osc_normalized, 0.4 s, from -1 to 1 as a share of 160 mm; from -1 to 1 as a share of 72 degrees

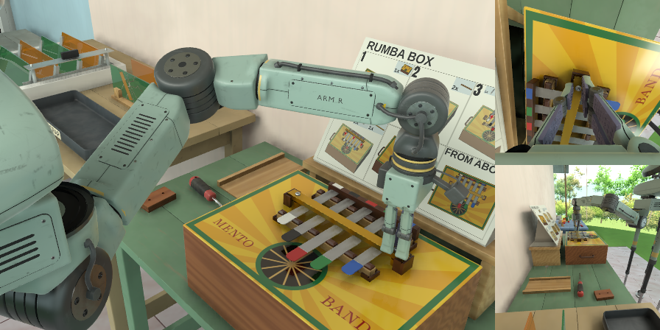R 728 -176 206, 0 0 -100, -98 -21 0, 14. Base. Camera 105 -510 737, 57 66 -50, 75 -66 0

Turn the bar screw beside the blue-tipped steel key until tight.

[0.003, -0.005, 0.000, 0.000, 0.000, -0.235, 0.99, 0.000, 0.000, 0.000]
